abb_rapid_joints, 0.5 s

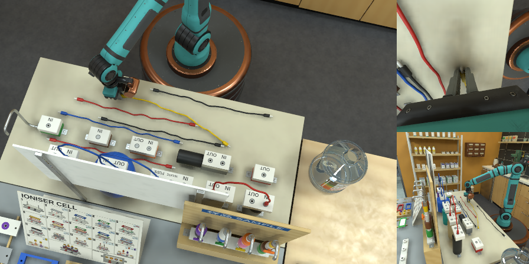R joints 17 -4 122 9 67 -124, 538 -114 794, -4 17 -99, -98 -22 0, 13. Base. Camera 1116 418 2494, -32 -10 -94, -43 90 5
MoveAbsJ [17.2,-4.2,122.5,9.2,66.6,-124.0], vmax, fine, tool0;
g_MoveTo 12.8;
Set_base [0.0,0.0,0.0];

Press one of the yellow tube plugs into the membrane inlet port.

MoveAbsJ [17.1,-4.2,122.5,9.3,66.6,-123.8], vmax, fine, tool0;
g_MoveTo 6.8;
Set_base [-0.1,0.0,0.0];
